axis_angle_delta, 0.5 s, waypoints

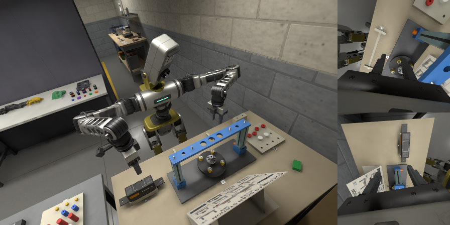R 478 -282 1151, 0 -1 -100, -98 -18 1, 72. L 331 246 1013, 0 -1 -100, 98 22 0, 43. Base. Camera 907 -229 1685, -75 24 -61, 41 90 -16

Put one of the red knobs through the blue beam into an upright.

right position: 0.0 0.0 0.0
left position: 1.9 18.9 -7.2; rotation: 0.20 -0.02 0.98 1.5
base: 0.0 0.0 0.0
